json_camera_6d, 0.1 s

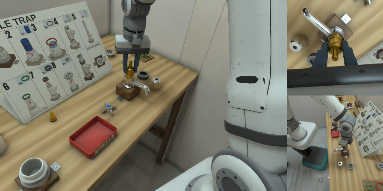R -49 -98 709, -12 75 65, -97 6 -25, 27. Camera 1332, 12 -75 -65
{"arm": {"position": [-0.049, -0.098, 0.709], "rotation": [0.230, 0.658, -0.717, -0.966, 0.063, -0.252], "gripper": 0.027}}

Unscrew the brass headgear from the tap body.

{"arm": {"position": [-0.048, -0.098, 0.709], "rotation": [0.230, 0.658, -0.717, -0.966, 0.063, -0.252], "gripper": 0.037}}
